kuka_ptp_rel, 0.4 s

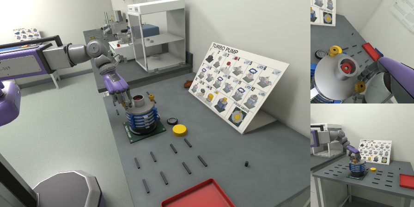R joints 30 92 61 -31 -72 59, 544 -376 154, -1 1 -100, 10 -99 -1, 28, tips 15 26 122, 24 69 123, 7 69 122, -8 31 78, -18 32 70. Torso joints 689. Base. Camera 359 -954 516, 41 73 -54, 83 -55 -11

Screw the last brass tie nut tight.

PTP_REL {A1 6.50, A2 0.12, A3 -21.7, A4 22.60, A5 12.05, A6 -43.03}
GRIP(17.2)
SET_thumb({thumb_x -0.1, thumb_y 6.4, thumb_z 0.0})
SET_index({index_x 0.0, index_y -6.7, index_z 0.0})
SET_middle({middle_x -0.1, middle_y -5.4, middle_z 0.4})
